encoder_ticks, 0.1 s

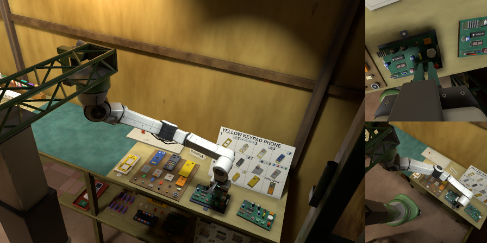R joints 42 58 71 55 -45 -86 -92, 529 -568 931, 15 -1 -99, -4 -100 1, 14. Torso joints 591. Base. Camera -508 -770 2084, 76 32 -57, 43 -90 7
2523,2711,2857,2679,1535,1073,1003,14,591,0,0,2048

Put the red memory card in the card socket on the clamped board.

2386,2686,2918,2839,1531,1039,1058,14,591,0,0,2048
